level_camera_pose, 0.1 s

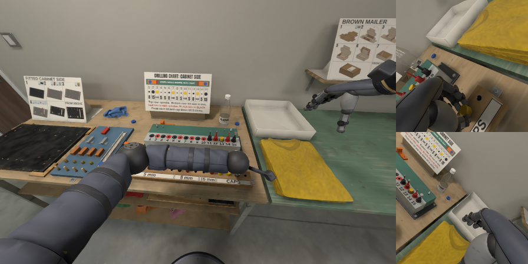R 397 244 348, 0 100 0, -18 0 98, 96, tips 15 -12 123, 21 106 124, 4 106 125, -13 107 122, -28 104 102. L 179 532 328, 0 100 0, -46 0 -89, 13, tips 15 -33 124, 22 -62 126, 4 -60 125, -13 -55 122, -28 -56 109. Base. Camera 581, 0 66 75, 100 0 0
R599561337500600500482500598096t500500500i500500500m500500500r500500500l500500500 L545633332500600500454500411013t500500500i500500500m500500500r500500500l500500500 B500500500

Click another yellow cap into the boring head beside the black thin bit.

L545623332500600500454500411000t502485495i499511497m500504498
